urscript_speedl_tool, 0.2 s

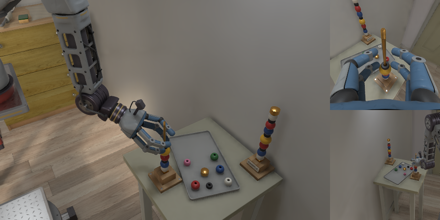R 0 576 574, 85 46 -24, -28 0 -96, 29, tips 18 -23 147, 18 23 147, -18 21 146, -18 -21 146. Camera 761, 0 62 78, 100 0 0

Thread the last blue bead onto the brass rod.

speedl(in_tool([0.023, 0.001, -0.005, 0.00, -0.02, 0.00]), a=5)
rq_move(190)
set_thumb([0.000, -0.010, -0.002])
set_index([0.000, 0.010, 0.000])
set_middle([0.000, 0.014, 0.000])
set_ring([0.000, -0.017, -0.001])
